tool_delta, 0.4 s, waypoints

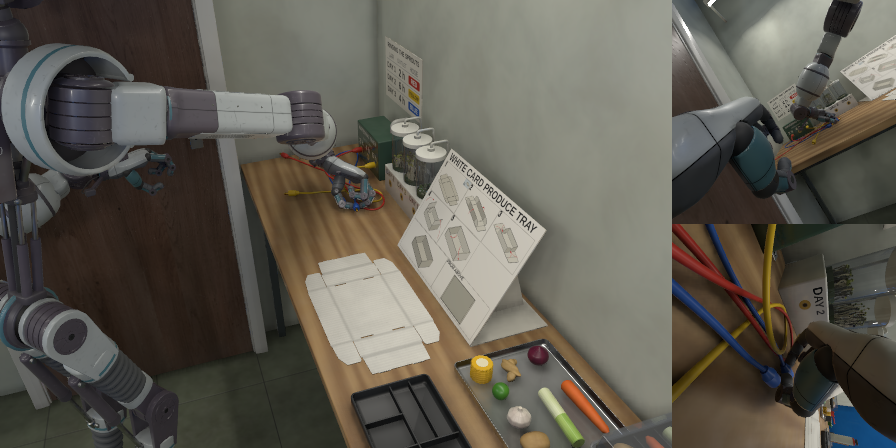R 2 924 1572, 5 74 -67, 100 -4 4, 1, tips 25 47 132, 27 81 134, 9 54 83. L -548 802 1591, 67 70 24, -66 71 -25, 16, tips 24 -32 133, 26 -84 135, 8 -54 93. Base. Camera 1730, -3 53 85, 100 6 0

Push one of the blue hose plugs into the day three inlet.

R502498502501499499499t503519489i503479490m500501496 L500500501t500500500i500500499m500500500 B500500500
